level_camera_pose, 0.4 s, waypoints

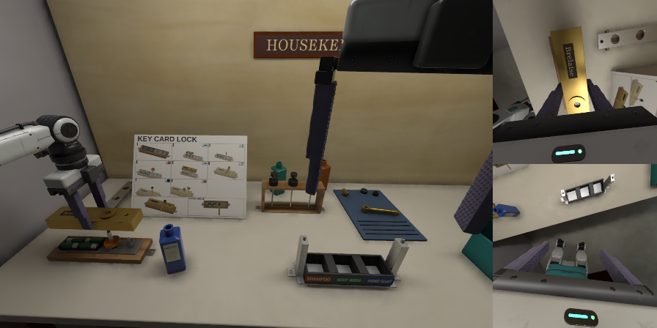R 141 128 178, 0 100 0, 90 0 -43, 128. L -429 404 463, 0 100 1, 4 -1 100, 58. Base. Camera 520, 0 45 89, 100 0 0
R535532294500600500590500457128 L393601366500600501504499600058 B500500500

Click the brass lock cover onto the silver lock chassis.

L393608360499600500504500600049
